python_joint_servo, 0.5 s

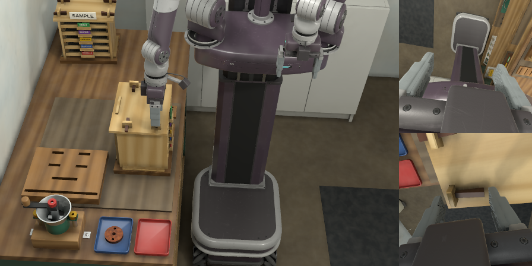R joints 31 -4 54 109 15 16 46, 315 -325 251, 13 0 -99, -99 1 -13, 69. L joints -26 -16 21 125 0 50 26, 273 87 413, 0 0 -100, 0 -100 0, 94. Torso joints 902. Base. Camera 1536 -192 1457, -69 0 -72, -3 100 3
right.servo_j([0.541, -0.078, 0.934, 1.906, 0.255, 0.274, 0.794])
right.gripper.move(0.069)
left.servo_j([-0.446, -0.276, 0.365, 2.176, 0.000, 0.877, 0.445])
left.gripper.move(0.094)
torso.move(0.902)
base.move(0.000, 0.000, 0.000)

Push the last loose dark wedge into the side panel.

right.servo_j([0.540, -0.058, 0.968, 1.884, 0.287, 0.243, 0.763])
